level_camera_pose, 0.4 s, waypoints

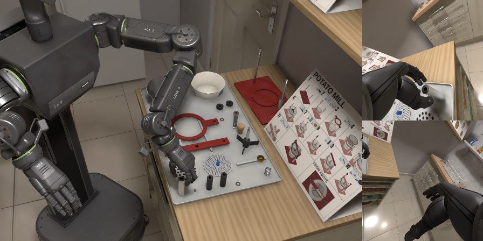R -278 725 482, 0 100 0, 83 0 -55, 81, tips 13 -10 103, 18 89 104, 3 90 105, -11 90 102, -24 88 86. L 5 920 674, 0 100 0, -84 0 55, 34, tips 13 -16 104, 20 -63 105, 5 -62 105, -8 -34 56, -18 -33 50. Base. Camera 1012, 0 70 71, 100 0 0
R431681370500600500583500445081t500500500i500500500m500500500r500500500l500500500 L501730419500600500416500555034t500500500i500500500m500500500r500500500l500500500 B500500500

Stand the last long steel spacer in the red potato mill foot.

L501738419500600500416500555034r500500499
